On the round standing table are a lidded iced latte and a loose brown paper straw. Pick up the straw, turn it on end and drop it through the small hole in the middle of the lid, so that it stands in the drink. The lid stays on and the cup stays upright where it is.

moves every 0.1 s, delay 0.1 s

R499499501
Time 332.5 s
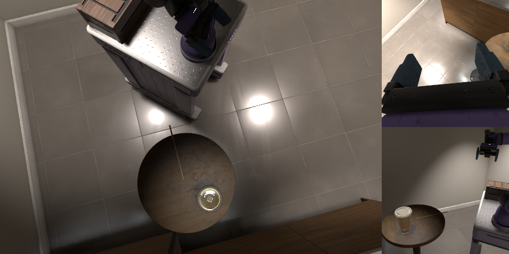C581 R521646332579543457451501413094e519623452

R496505497500501500500
R491515490501503501500
R484526483503505501500
R479534478503507502500
R477539475503508503500
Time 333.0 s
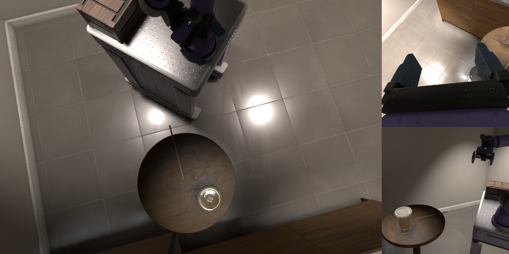C581 R516654327576546454447503415094e519621448

R477541475504509503500
R477542476504509502500
R477542477504509502496e496488464
R477543478504509503500
R478543479504509503489
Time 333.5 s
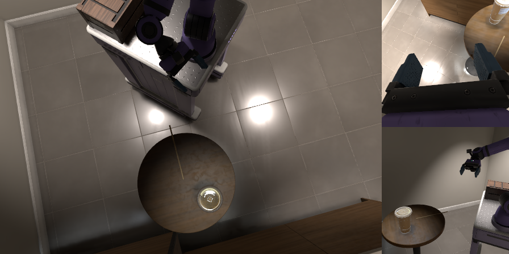C581 R503678313566552446433506426090e516614430

R478544481504509503500
R479546481505510503484
R479546482505510503500
R480547483504510503485
R481547485504510503500
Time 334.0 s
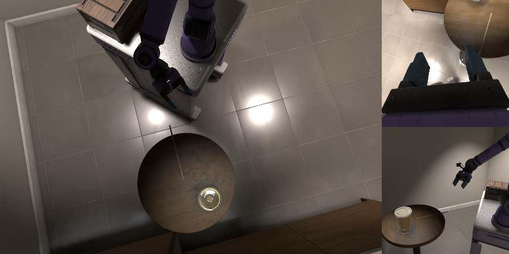C581 R492703302553560440421508439053e509610407

R481547487504510504491
R481549488505510504500
R482548489505511503500
R483550491505511503500
R485550493504511503500
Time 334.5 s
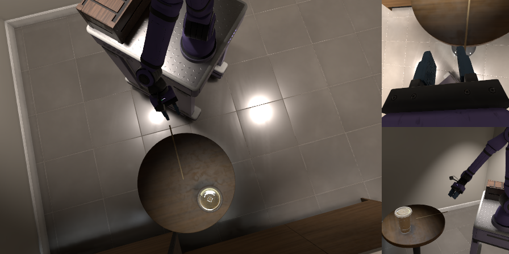C581 R482730295537568437411508456038e502612380

R487547495504510503500e484514453
R488543497504509503500
R490535499503508503500
R493527500503506502500
R496515501502504501500
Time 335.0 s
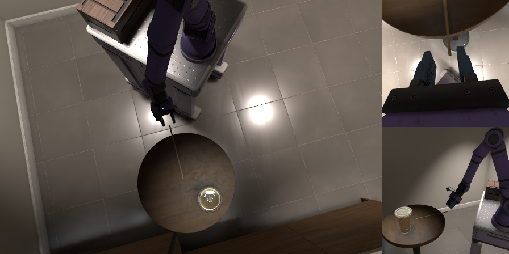C581 R476754293523574437404506472038e494620355

hold
hold
R500499501
hold
R500500500500500500496
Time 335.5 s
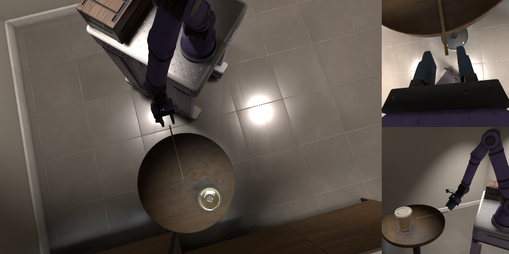C581 R475757293521575438404505474038e493622350

R501503498
R502507494500500500496
R503512490499500500496
R504515489
R504514489500499500496
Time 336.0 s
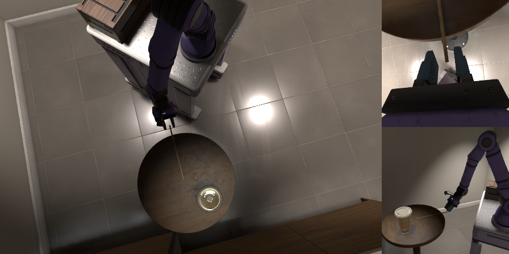C581 R476761289521575437404505474030e493624345

R504512490
R503509493500500500496
R502506495
R500503498
hold
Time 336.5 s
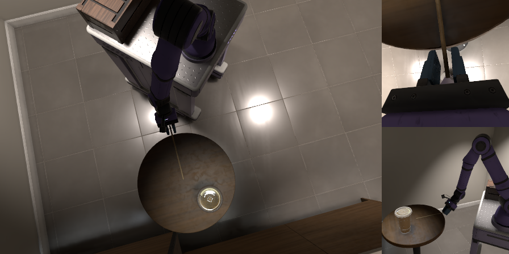C581 R478767284521575438404506474022e493629336

hold
R500498501499500500496
hold
R500499502500500500496
hold
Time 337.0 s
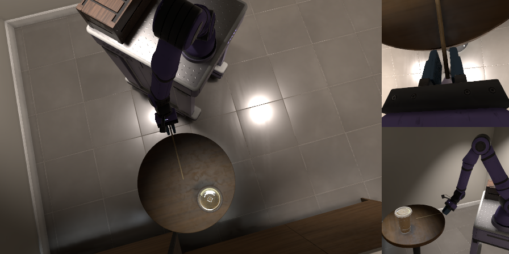C581 R478767284521575437404505474013e493630336

R500499501500500500496
hold
R499499501500500500497
hold
R500499501500500500497
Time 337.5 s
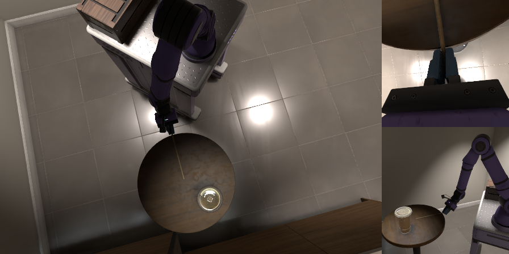C581 R478767284521575437404505474006e493630336

hold
hold
R500499502500500500505
hold
hold
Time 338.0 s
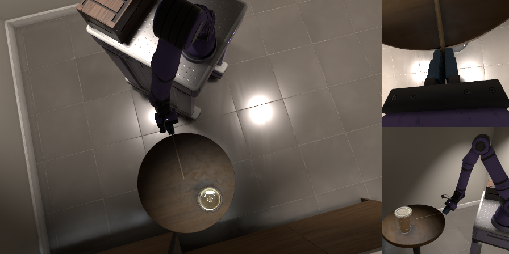C581 R478767284521575438404505474006e493630336

R499499501
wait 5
R500498502
hold
R499498502
hold
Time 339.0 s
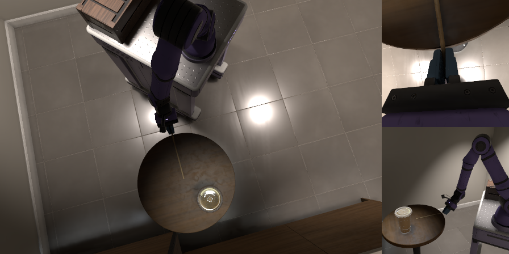C581 R478767284521575438404505474006e493630336

hold
R501491500
R501482498
R501471495499499501500
R502465493
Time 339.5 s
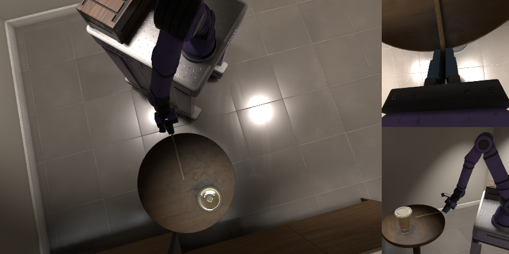C581 R478762283521575438404505473006e494627340

R502467494499499501500
R502473495499499501500
R501484497499499501500
R500494500
hold
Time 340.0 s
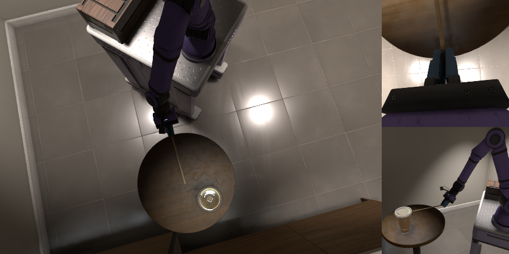C581 R479749280521575437404503472006e498620354

hold
R501487498499499501500
R502472494499498502500
R503459491498496504500
R503450487496493506500
R504447484494491508500
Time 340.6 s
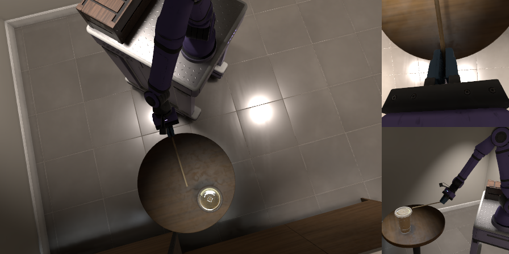C581 R480738277521574436405499468006e501616363

R504447483493489509500
R504450482493488510500
R504453482492487511500
R505458483492487512500
R504462483492487512500
